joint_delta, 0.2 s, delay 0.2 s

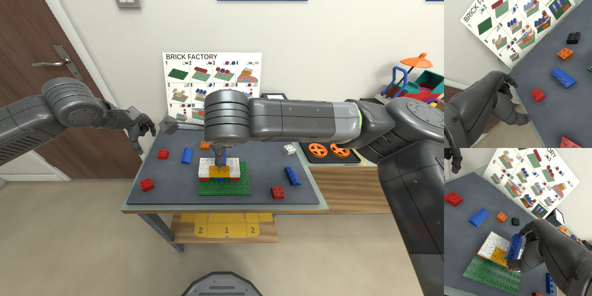R joints 109 18 -82 114 62 -100 92, 478 5 107, 1 0 -100, 100 -3 1, 39, tips 15 10 125, 15 83 126, 6 44 66, -9 40 59, -21 41 54. L joints 102 61 -78 112 70 -74 43, 544 251 94, 0 0 -100, -99 17 0, 49, tips 15 -3 125, 15 -90 125, 6 -44 74, -10 -40 66, -21 -39 60. Torso joints 157. Base. Head 0 34. Camera 184 2 434, 70 0 -72, 0 -100 0

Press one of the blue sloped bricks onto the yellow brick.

R492497497507497508496485t501516499i501485499m500500497r499501498l500500498 L490501497504489508506501t500500500i500500500m500500500r500500499l500500500 T501 B500500500
